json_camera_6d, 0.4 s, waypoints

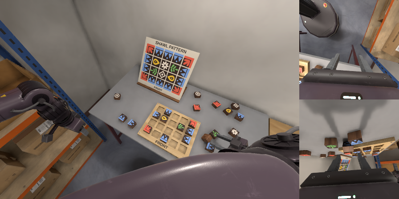R 349 214 639, -54 -16 82, -75 54 -39, 53. L -341 155 596, 0 59 81, -94 -28 20, 60. Base. Camera 1518, 0 -58 -81
{"right": {"position": [0.349, 0.214, 0.639], "rotation": [0.383, 0.828, 0.410, -0.746, 0.539, -0.391], "gripper": 0.053}, "left": {"position": [-0.341, 0.155, 0.596], "rotation": [-0.341, 0.762, -0.551, -0.940, -0.276, 0.200], "gripper": 0.060}, "base": [0.000, 0.000, 0.000]}

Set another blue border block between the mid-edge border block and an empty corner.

{"right": {"position": [0.335, 0.221, 0.678], "rotation": [0.380, 0.828, 0.413, -0.753, 0.536, -0.382], "gripper": 0.053}, "left": {"position": [-0.341, 0.155, 0.596], "rotation": [-0.341, 0.762, -0.551, -0.940, -0.276, 0.200], "gripper": 0.060}, "base": [0.000, 0.000, 0.000]}
